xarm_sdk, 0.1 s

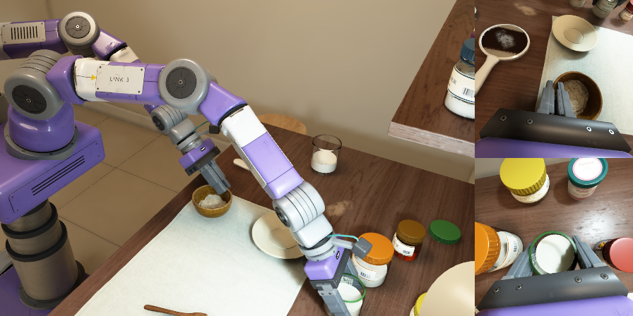R 76 -863 37, 3 -54 -84, -100 -5 0, 72. L 240 -482 41, -5 -72 -69, -100 2 4, 8. Camera -473 -918 717, 72 40 -57, 49 -87 2
right.set_servo_cartesian([76.1, -863.0, 36.5, 179.9, -33.0, -87.0])
right.set_gripper_position(648)
left.set_servo_cartesian([239.5, -481.9, 40.9, 176.3, -46.0, -88.5])
left.set_gripper_position(71)

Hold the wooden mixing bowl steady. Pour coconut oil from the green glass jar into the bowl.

right.set_servo_cartesian([76.4, -863.0, 36.5, 179.9, -33.0, -86.9])
right.set_gripper_position(556)
left.set_servo_cartesian([239.6, -482.0, 40.8, 176.3, -46.0, -88.4])
left.set_gripper_position(4)
